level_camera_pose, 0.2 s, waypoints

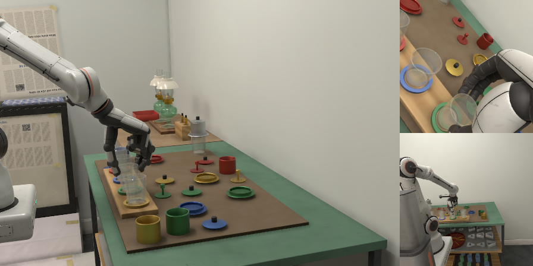R -223 388 1377, 1 100 0, 77 -1 64, 54, tips 22 27 177, 34 102 178, 9 103 178, -14 60 80, -31 59 73. Base. Camera 1270, -1 21 98, 100 3 0
R444597594501600500577499564054t500500500i500500500m500500500r500500500l500500500 B500500500

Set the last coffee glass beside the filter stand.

R444593594501600500577499564059t499498500i500502500m500503500l501499500
